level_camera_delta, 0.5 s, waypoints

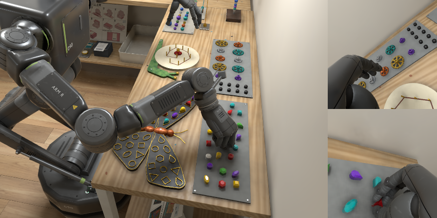R 179 664 543, 0 100 0, 72 0 -70, 4, tips 15 36 125, 24 55 126, 6 56 125, -10 40 65, -21 39 58. L 75 506 1013, 0 100 0, -98 0 20, 96, tips 15 12 123, 21 -106 124, 4 -106 125, -13 -107 122, -28 -104 102. Base. Camera 1467, 0 69 72, 100 0 0

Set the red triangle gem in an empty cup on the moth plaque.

R477472484500515500496t501506498i499498499m499496499r500500496l500501497 L500500500 B500500500
